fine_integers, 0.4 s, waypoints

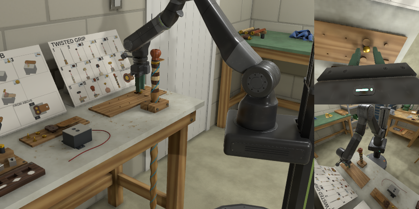R 584 -234 38, 0 0 -100, -18 -98 0, 35. Base. Camera 169 1306 600, 20 -91 -37, -98 -22 2
58420,-23438,3767,-31280,2865,6,3505,0,0,0

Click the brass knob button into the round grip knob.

58380,-23438,2919,-31280,2865,-13,5,-1,-7,0
